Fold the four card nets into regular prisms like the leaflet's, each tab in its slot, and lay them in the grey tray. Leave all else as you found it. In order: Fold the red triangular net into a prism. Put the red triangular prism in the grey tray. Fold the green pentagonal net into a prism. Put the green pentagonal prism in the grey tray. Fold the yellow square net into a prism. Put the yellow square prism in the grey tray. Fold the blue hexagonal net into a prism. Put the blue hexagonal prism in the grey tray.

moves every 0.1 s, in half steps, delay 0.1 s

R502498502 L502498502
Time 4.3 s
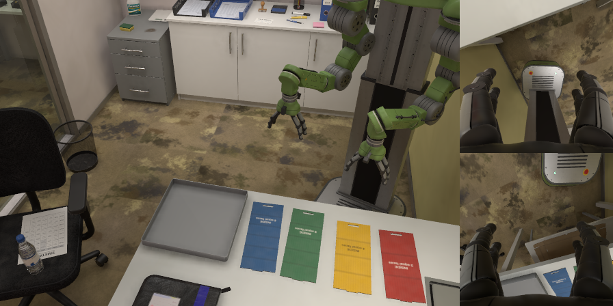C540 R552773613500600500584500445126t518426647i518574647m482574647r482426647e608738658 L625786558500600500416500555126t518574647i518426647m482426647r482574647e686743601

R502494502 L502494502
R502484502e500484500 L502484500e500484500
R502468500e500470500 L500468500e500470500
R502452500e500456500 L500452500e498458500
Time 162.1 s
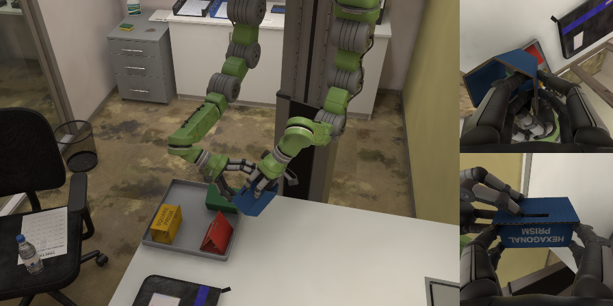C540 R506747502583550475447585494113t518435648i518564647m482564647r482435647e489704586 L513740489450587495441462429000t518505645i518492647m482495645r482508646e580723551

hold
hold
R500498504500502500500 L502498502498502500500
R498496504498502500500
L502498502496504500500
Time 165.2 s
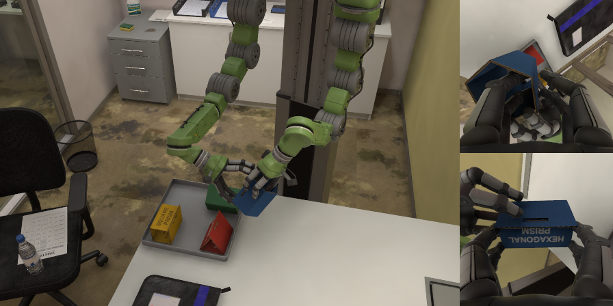C540 R506746500583550475447585494113t519435647i518564648m482564648r482435647e489704584 L513740489450587494435459436016t518515646i518483647m482485646r482517646e580723551

Lt500509500i500493500m500491500
hold
hold
hold
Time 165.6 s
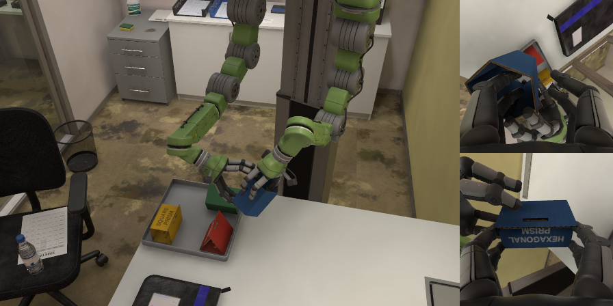C540 R506746500583550475447585494113t519435647i518564648m482564648r482435647e489704584 L513740489450587494435459436045t518530647i518469646m482470646r482530647e580723551

L502500502
L506498500
L512492498
L518482498
L524468501
L532452503
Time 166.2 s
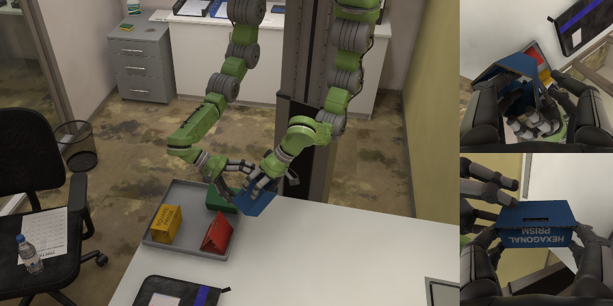C540 R506746500583550475447585494113t519435647i518564648m482564648r482435647e489704584 L515739489450587494435458436045t518530647i518470646m482470646r482530646e580723551

L538440507
L544432507
R494496508502500504500 L544444501
R478494522504502512500e500504514 L544470487
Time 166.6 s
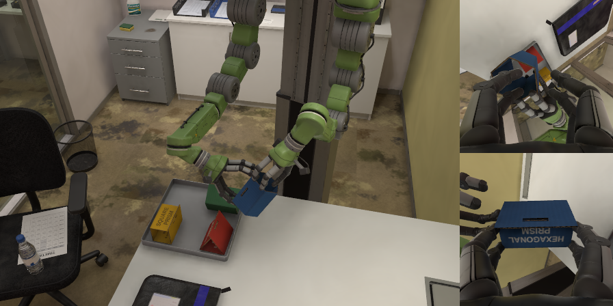C540 R506746500583550475447585494113t519435647i518564648m482564648r482435647e489704584 L522727489450586494435458436045t518530647i518470646m482470646r482530646e582719549

R459492537506504520500e503510528 L551492473e514478490
R445490551507506528500i499457501m499458501r499547500 L563500459
R437490559509506534500 L567500457
R435494563509506536500 L559500465
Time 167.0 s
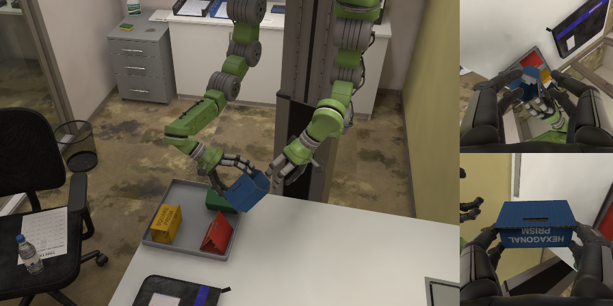C540 R498745507575561475436577498113t519435647i518564648m482564648r482435647e489705590 L533724484450586494435458436045t518530647i518470646m482470646r482530646e585714547

R435500563511506536500 L538496479
R433510563511506536500
R433520561513506536500 L504498500
R433528561513506536500 L500500502
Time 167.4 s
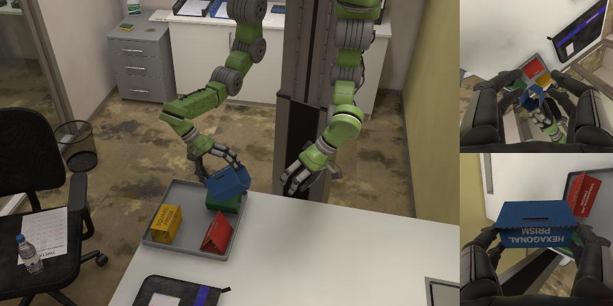C540 R484746519556580476419558507113t519435647i518564648m482564648r482435647e491705598 L542724479450586494435458436045t518530647i518470646m482470646r482530646e587713545

R433538561515506534500
R433546561515506534500
R435556561515506534500
R437562559515506534500e513542524 Le502484508
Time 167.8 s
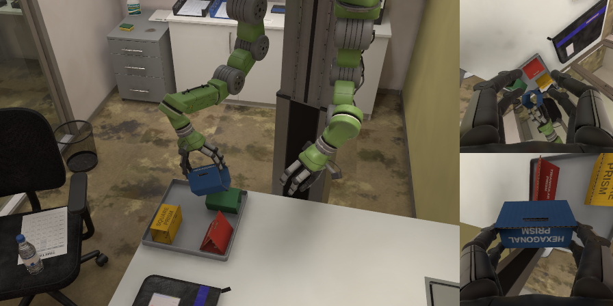C540 R469753531534592482408536515113t519435647i518564648m482564648r482435647e493707604 L541724479450587494435458436045t518530647i518470646m482470646r482530646e587713545

R439568557515506534500e514542522
R441570555513508532500
R447566551513506530500
R457558543511504524500
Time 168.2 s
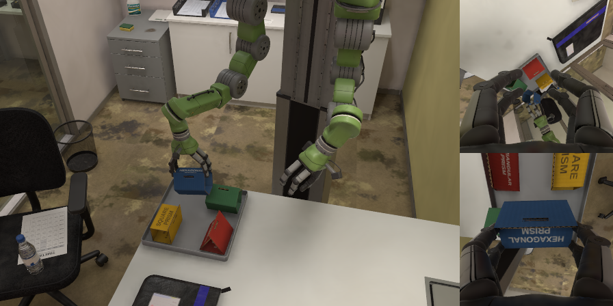C540 R456767542511599490403513522113t519435647i518564648m482564648r482435647e496715608 L542724479450587494435459436045t518530647i518470646m482470646r482530646e587711546

R471540527508502518500
R488522516
L500498502
hold
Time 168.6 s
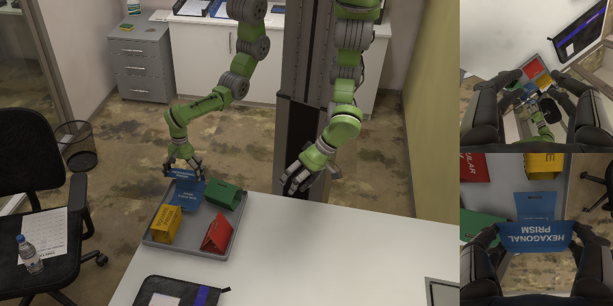C540 R449775548499600495403501525113t519435647i518564648m482564648r482435647e498718611 L541724479450587494435459436045t518530647i518470646m482470646r482530646e587711546

hold
hold
R498482494 L500498502510480500500t500496500i500504500m500504500r500496500
R494462488 L500498502524460503500t500494498i500508498m500509498r500491498
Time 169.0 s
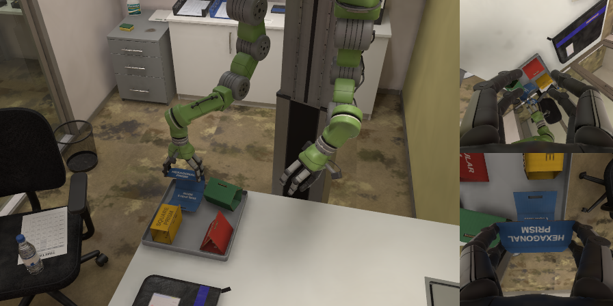C540 R449775548499600496403500525113t519435647i518564648m482564648r482435647e498718611 L541724479450587494435458436045t518530647i518470646m482470647r482530646e587711546

R492440482 L500498502536438505500t500498500i500501500m500502500r500498500
R492428480 L502500502544422505500t500497499i500504499m500504499r500496499
R494418480 L502500504548414505500t500491498i500513497m500512497r500488497
R496416486 L502498502550414505500t500499500i500502500m500502500r500498500
